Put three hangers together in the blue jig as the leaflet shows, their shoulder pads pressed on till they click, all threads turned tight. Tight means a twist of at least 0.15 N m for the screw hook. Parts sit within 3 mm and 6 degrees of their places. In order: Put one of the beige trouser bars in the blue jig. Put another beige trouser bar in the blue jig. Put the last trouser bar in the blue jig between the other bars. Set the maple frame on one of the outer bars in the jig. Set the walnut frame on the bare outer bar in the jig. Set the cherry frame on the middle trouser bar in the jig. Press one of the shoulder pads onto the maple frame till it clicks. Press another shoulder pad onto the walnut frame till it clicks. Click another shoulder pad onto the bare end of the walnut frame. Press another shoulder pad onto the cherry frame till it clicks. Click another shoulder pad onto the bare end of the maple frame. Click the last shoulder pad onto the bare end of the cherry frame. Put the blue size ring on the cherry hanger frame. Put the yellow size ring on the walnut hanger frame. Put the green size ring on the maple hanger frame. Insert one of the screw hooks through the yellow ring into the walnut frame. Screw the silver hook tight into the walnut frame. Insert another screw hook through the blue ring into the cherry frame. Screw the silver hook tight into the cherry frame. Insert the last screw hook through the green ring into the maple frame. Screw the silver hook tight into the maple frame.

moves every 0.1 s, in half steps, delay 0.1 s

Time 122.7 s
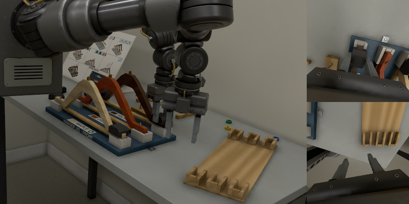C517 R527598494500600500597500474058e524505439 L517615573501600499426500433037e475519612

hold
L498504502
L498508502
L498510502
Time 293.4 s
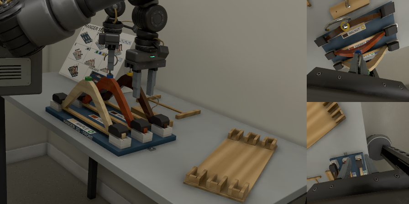C517 R500578518500600500427500432039e514487463 L469579591500600500501500400003e438484639

L500500500500628500500e497488493
L500500502500626500500
L500500502502626500500
L498500500502628500500
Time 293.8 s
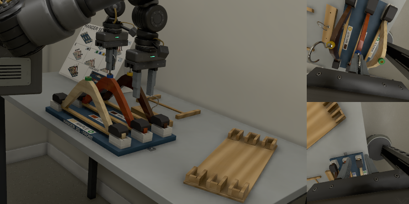C517 R500578518500600500427500432039e514487463 L469579591500600499426500432003e438482638

L498500500502628500500e497488491
L500500502500626500500
L500500502500626502500
L500500502500628500500e497488491
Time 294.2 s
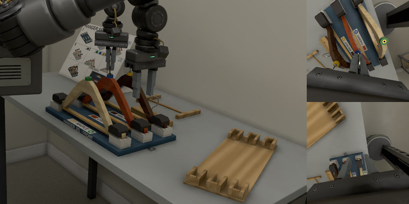C517 R500578518500600500427500432039e514487463 L469579591500600499402500519003e437480637

L500500500502628500500
L500500500502626500500
L500500500500620500500
L500500500500582500500
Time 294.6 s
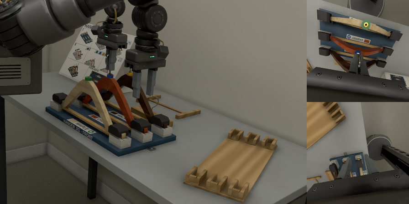C517 R500578518500600500427500432039e514487463 L469579591500600500448500585003e437478635

hold
hold
hold
L500500500500500500540
L500500500500500500540
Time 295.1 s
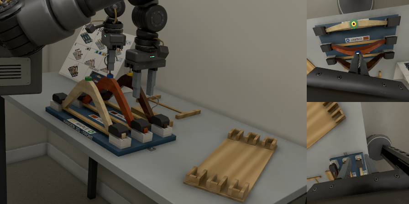C517 R500578518500600500427500432039e514487463 L469579591500600500462500592003e437478635

L500500500500500500540
L500500500500500500540
L500500500500500500540
hold
